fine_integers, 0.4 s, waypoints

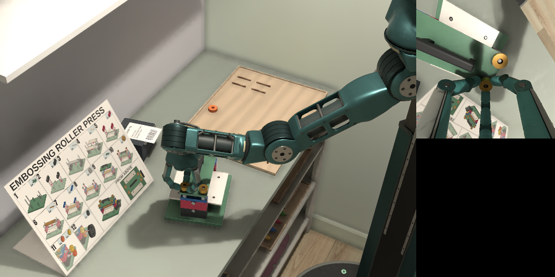R 555 -223 134, 0 0 -100, 60 80 -1, 21, tips 0 -19 151, 17 10 151, -16 9 150. Base. Camera 963 876 1303, -30 -70 -65, -92 39 1
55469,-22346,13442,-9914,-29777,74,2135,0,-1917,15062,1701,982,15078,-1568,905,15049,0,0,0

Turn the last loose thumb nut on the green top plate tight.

55420,-22316,13517,-657,-31364,-44,2224,0,-2015,15067,1729,940,15053,-1641,890,15037,-3,0,-3
